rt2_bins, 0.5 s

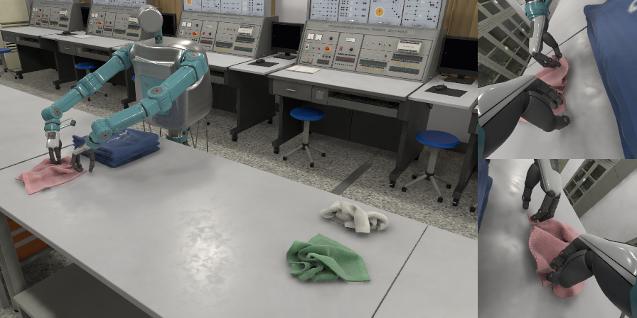R 681 -73 817, 2 2 -100, 70 71 3, 2, tips 15 31 125, 22 48 125, 4 49 125. L 653 90 816, 1 -2 -100, -50 87 -3, 27, tips 15 -26 124, 21 -67 126, 4 -68 125. Base. Camera 1540 1559 1598, -73 -53 -42, -59 81 0

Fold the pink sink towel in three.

0 128 128 133 127 128 128 255 131 144 119 127 118 121 128 123 125 128 128 128 128 128 128 180 128 128 128 128 127 128 128 128 128 128 128 128
